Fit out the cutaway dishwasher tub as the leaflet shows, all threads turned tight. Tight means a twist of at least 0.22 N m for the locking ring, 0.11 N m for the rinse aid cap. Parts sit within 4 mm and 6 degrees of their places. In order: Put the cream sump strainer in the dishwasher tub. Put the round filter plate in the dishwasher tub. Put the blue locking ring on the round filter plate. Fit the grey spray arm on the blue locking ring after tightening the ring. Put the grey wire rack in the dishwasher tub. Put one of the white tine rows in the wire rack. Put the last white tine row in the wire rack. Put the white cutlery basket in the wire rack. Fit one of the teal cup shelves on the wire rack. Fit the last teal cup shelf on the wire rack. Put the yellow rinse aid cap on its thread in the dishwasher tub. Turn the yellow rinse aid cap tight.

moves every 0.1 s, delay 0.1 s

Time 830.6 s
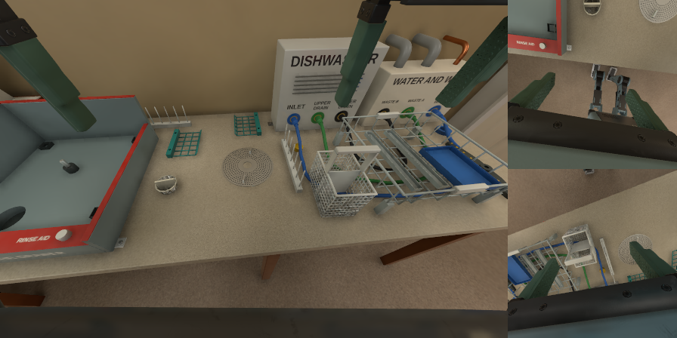C550 R541527297501600499400501501110e608498271 L442528288500600500600500499110e383482238

hold
R500497499e498510510 L500497500e502494496
R500489499e494519522 L500489499e506483490
R500482500e493507517 L500481499501500500500e508474488
R500478500e496488505 L500477499e508471489
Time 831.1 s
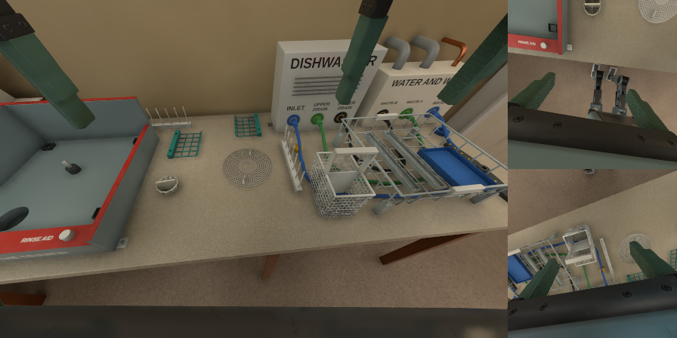C550 R541526297501600499400501500110e607505276 L442527288500600500600500499110e384481236

R500478499e499480498 L500479499e507472493
R500485500e500483497 L500485501e505477496
R500495502 L500494502499500500500e504487499
hold
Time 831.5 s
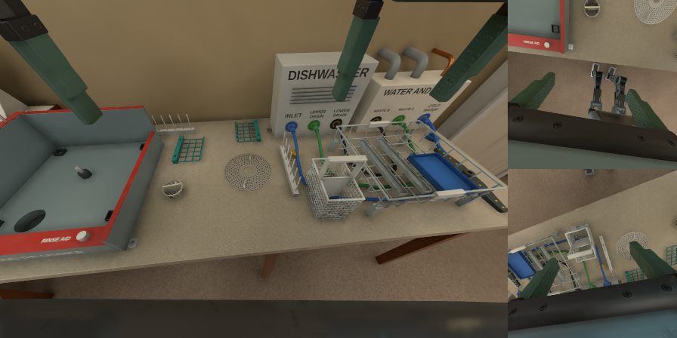C550 R541527300501600500400501501110e606507279 L442528291501600501600499499110e387478235

hold
hold
hold
hold
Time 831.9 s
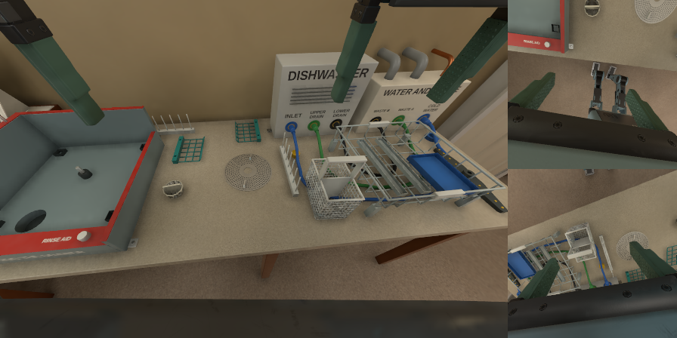C550 R541527300501600499400501501110e606507279 L442529291500600500600500499110e388477236

L499500501
L497499501500498500500
L493498501501496499500
L490497500502494498500
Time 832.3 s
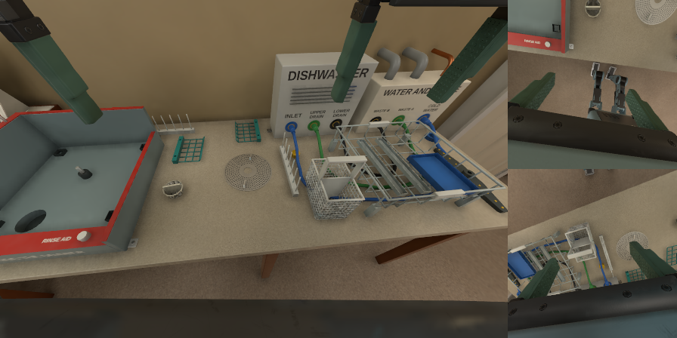C550 R541527300501600499400501501110e606507279 L441528292501600500600499501110e387477235

L486496500502492498500
L481495501503490498500
L478495502503489497500
L475496501503487496500e485510483
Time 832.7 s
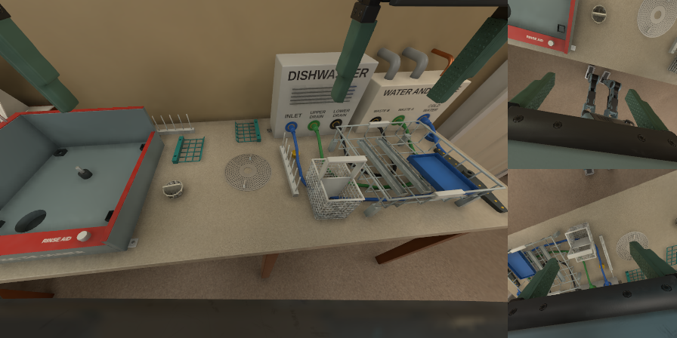C550 R541527300501600499400501501110e606507279 L435527292503600504599496512110e383480231

L473497500504485495500e484513480
L471498499504484494500e481517480
L469499498503483493500e480520481
L467501498502482492500
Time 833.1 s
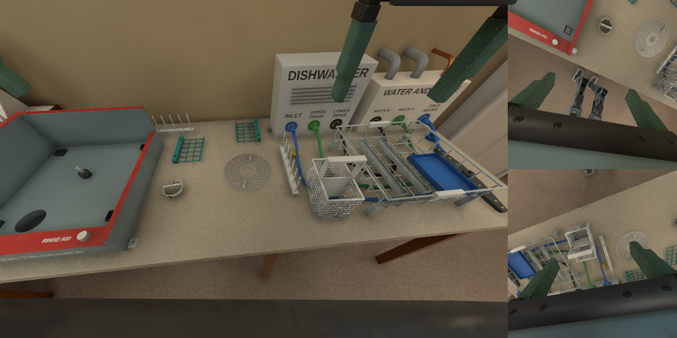C550 R541527300501600499400501501110e606507279 L423525292510599510593487533110e375486223

L468505498502481491500
L469508498501481490500
L472511498500482489500
L475515500499483489500
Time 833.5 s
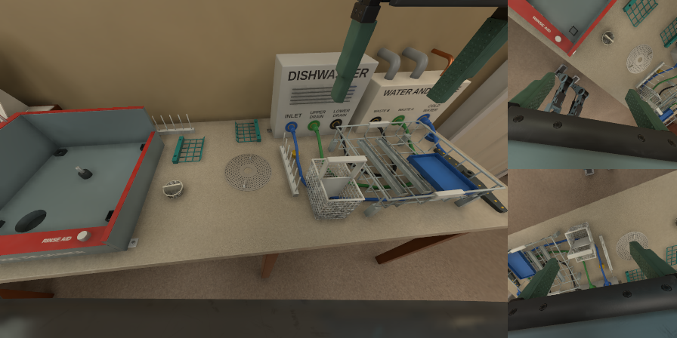C550 R541527300501600499400501501110e606507279 L409527291520596517577474558110e366499216

L479518502498483489500
L483521504497484488500
L489523506497486487500
L496524509496488488500e489541510
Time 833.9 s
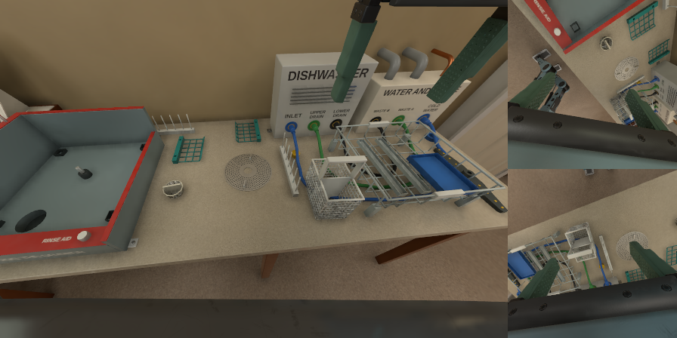C550 R541527300501600499400501501110e606507279 L399536292534591522551462577110e357516214

L502524512494489489500e492539518
L509524515493491489500e494538523
L516523517493493490500
Re500500500 L521520519493494493500e501532532
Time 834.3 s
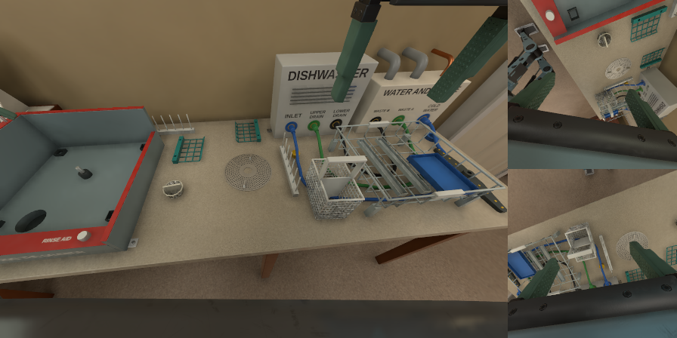C550 R541527300501600500400501501110e606507279 L401547298547586520531462587110e354534221

L524518519493495495500e504526535
L527515521492496496500e507521539
L524513520492498499500e509514538
L520510519493498502500e510507534
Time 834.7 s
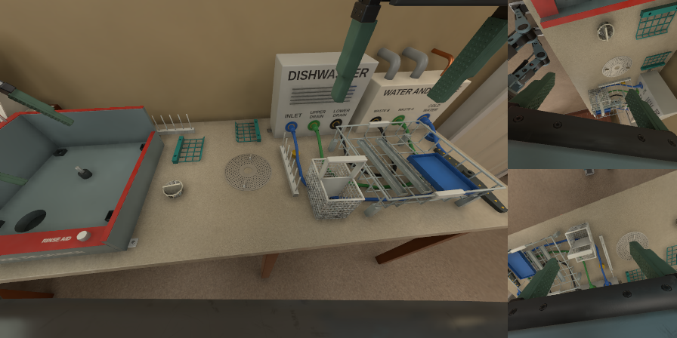C550 R541527300501600499400501501110e606507279 L411554306552584514522471593110e355546236

L519509518493498504500e512502534
L519508517493498505500e513497533
L518506516493498507500e513492531
L519503515494498508500e515490531
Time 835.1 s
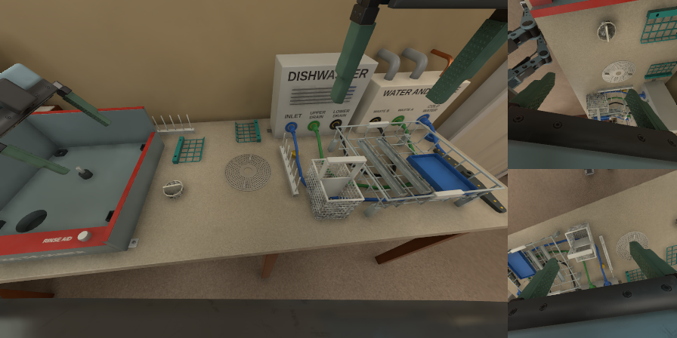C550 R541528300501600499400501501110e606507279 L420558314546589505521484596110e361548252

L519500513495498508500e516488529
L519499511496497509500e516484526
L517498510496496510500e515482522
L515496509497496510500e516481521
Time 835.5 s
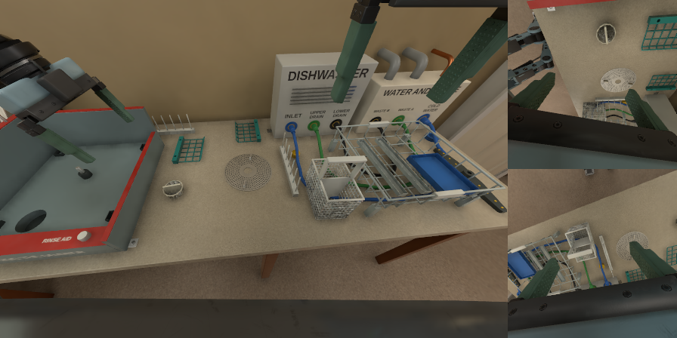C550 R541527300501600499400501501110e606507279 L428558320534594499519494598110e367542264

L513495508498496510500e516481519
L512495507499496510500e515481516
Re499499500 L510494507500496510500e514481513
L508494506500496509500e513481510
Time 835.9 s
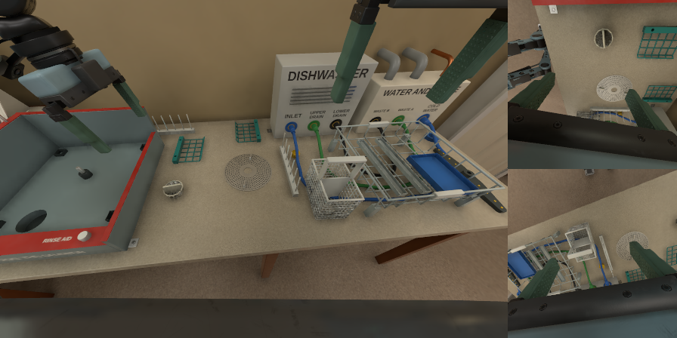C550 R541528300501600499400501501110e606508279 L434557323519598498513500599110e374534273

L506494505500496508500e512484509
L504493504501496508500e511484507
L503495503501497507500e509487505
L503497502501497506500e508489504
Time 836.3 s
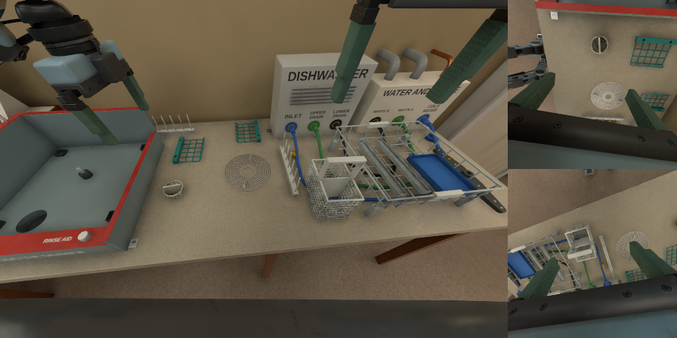C550 R541528300501600499400501501110e606507279 L436554325506600499507501600110e380526276

L502496502501498504500
L501497502501499503500
L500499501500499502500
hold
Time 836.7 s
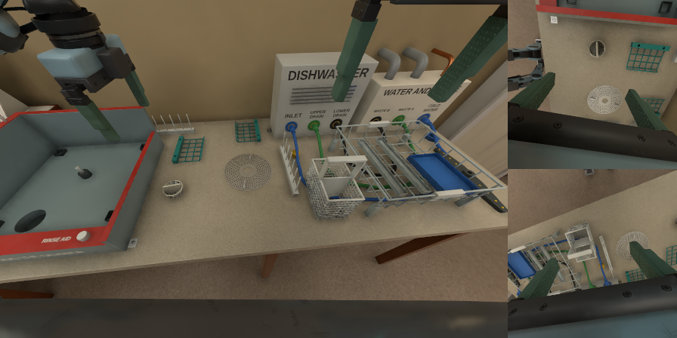C550 R541527300501600499400501501110e606507279 L437552326500600500505500600110e382522278

L500500500
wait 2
R509506498500501500495e511501493
R519513495500503500486e522502485
R530520492500504500500e531509480
